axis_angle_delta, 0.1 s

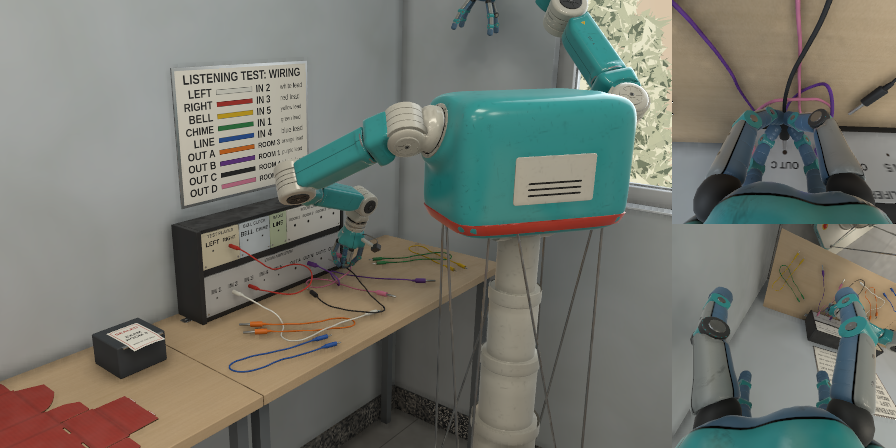R 480 -90 1487, 14 10 -98, -17 98 7, 126, tips 0 -73 123, 72 0 123, 0 72 123, -72 0 123. L 420 319 822, 25 17 -95, -96 16 -23, 7, tips 0 7 120, 7 0 121, 0 -13 123, -15 0 123. Base. Camera -1316 776 1485, 93 -23 -29, -24 -97 -1

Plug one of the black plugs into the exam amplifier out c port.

right position: 0.0 0.0 0.0; middle: 0.0 0.0 0.0
left position: 1.0 0.9 0.3; rotation: -0.52 0.72 -0.45 4.4; gripper: 0.0; thumb: 0.0 -1.5 -1.0; index: -2.4 0.0 -1.9; middle: 0.0 2.9 -2.1; ring: 2.9 0.0 -2.0
base: 0.0 0.0 0.0
